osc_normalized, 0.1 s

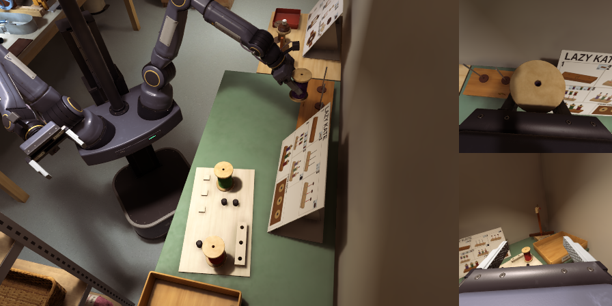R 432 -219 400, 94 32 -7, 32 -94 -9, 110. L 481 593 270, 48 46 -74, 69 -72 0, 53. Camera 1125 -69 1089, -52 28 -81, 54 84 -6

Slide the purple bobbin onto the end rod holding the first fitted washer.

[0.000, 0.000, 0.000, 0.000, 0.000, 0.000, -1.00, -0.059, 0.140, -0.007, -0.003, 0.004, 0.041, 0.21]
